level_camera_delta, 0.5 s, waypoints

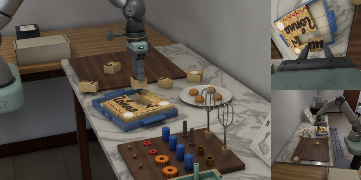R -12 536 1414, 3 100 -9, -25 10 96, 50. Base. Camera 1441, -2 38 92, 100 5 0

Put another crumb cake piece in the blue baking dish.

R511509433496472501499 B500500500
